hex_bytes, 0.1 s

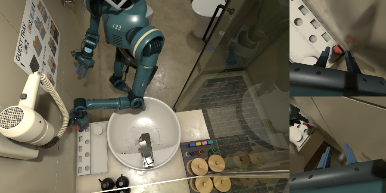R -370 930 580, -42 74 -53, -79 1 62, 35. L -364 1028 276, -28 92 -28, -72 -1 70, 44. Base. Camera 1912, 3 91 42, 100 -3 0

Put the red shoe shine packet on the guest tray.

800800800800800800AE27DA8048518008008009A5800800800
